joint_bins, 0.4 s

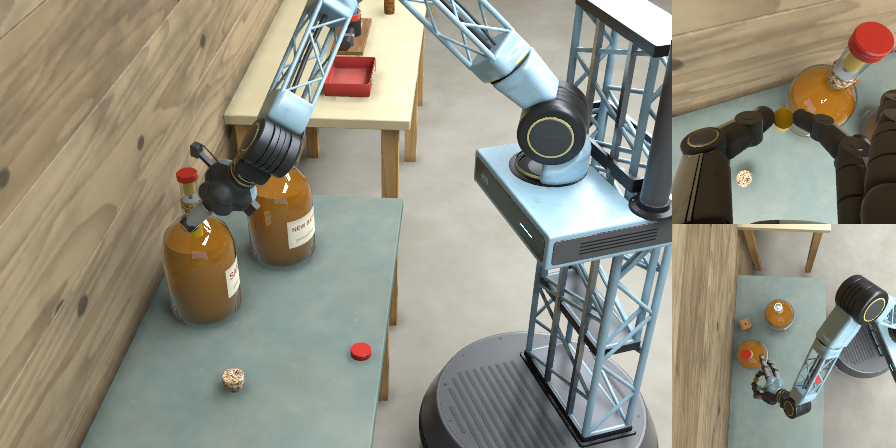R joints 32 41 57 110 88 -65 27, 796 -23 326, 48 -48 -73, -69 -72 1, 18, tips 0 -22 176, 30 108 171, 0 19 178, -30 94 176. Torso joints 480. Camera 864 1389 1254, -20 -80 -57, -96 26 -3

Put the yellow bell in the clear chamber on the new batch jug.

164 99 142 157 142 138 132 7 128 128 128 128 128 128 128 128 128 128 128 128 129
